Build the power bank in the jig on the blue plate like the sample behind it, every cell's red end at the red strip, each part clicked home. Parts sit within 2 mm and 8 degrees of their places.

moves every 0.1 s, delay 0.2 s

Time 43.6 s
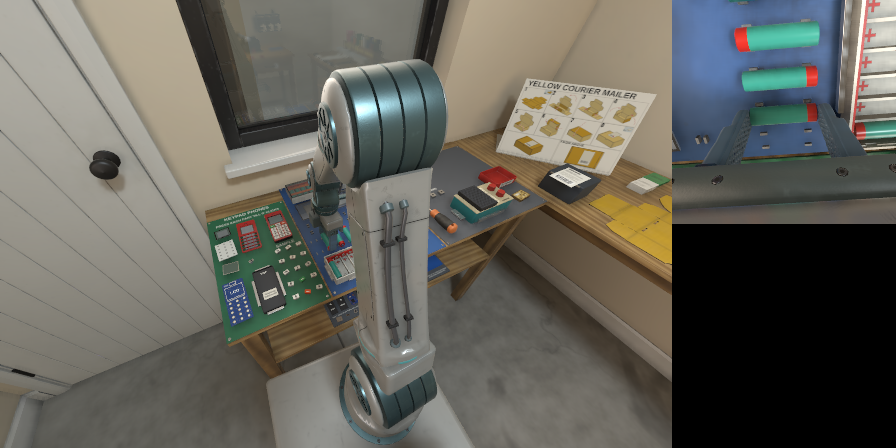C546 R494644369500600500544500410064e510526305

R501488499500494500500
R501487498500487500500
R502486496500475500500
R503486493500463500500
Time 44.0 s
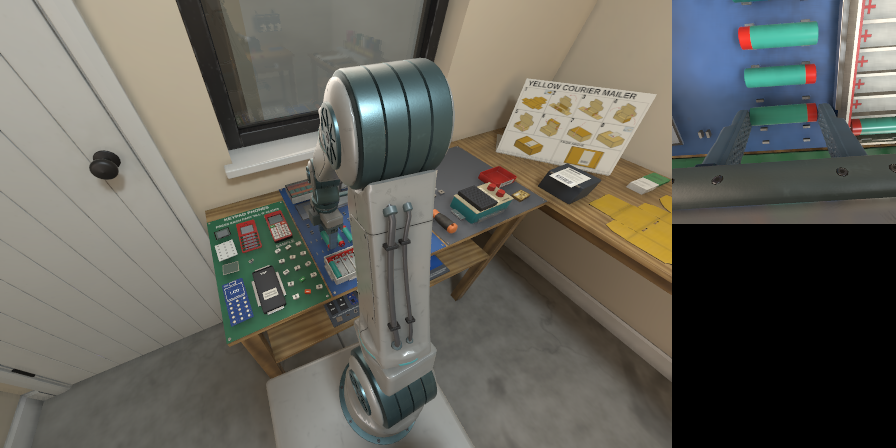C546 R494640369500600500549500413064e512525303

R505487489500454500500
R507488486500449500500
R508491484500447500500
R508493482499447500500
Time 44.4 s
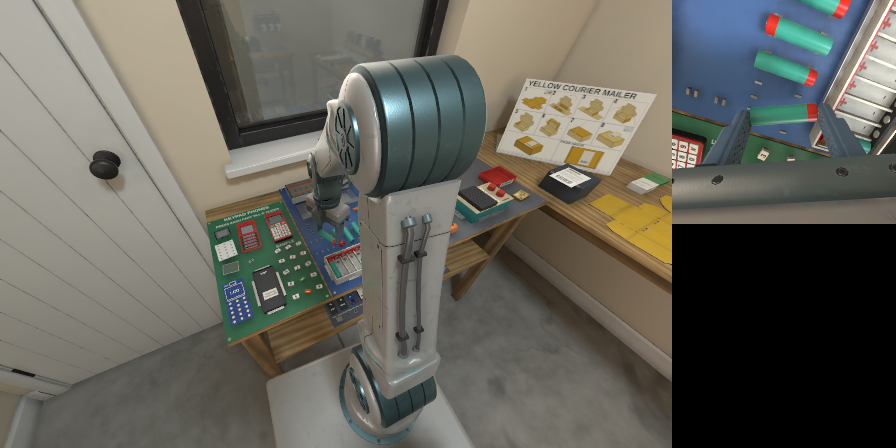C546 R496635366500600500587500451064e516523296

R508495482499447500500
R508497482500446500500
R509499482500446500500
R508500482500447500500
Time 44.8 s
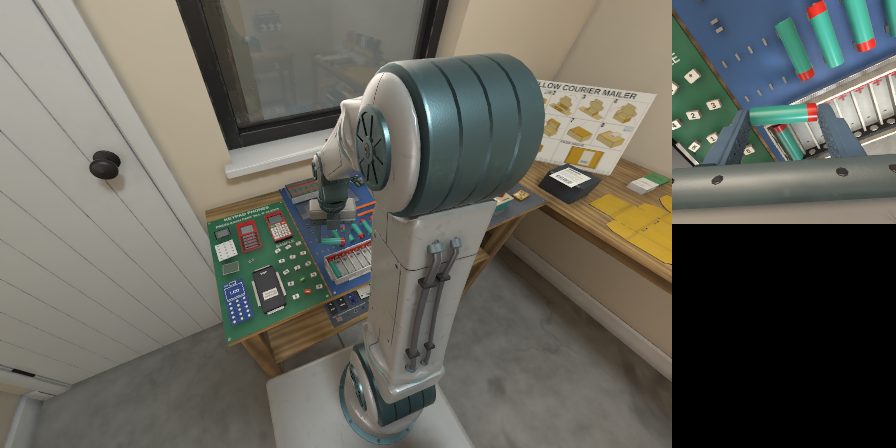C546 R499632359500600500597500525064e519522288

R507502484500447500500
R507503485500447499500
R507504487500447499500
R505505489499447500500
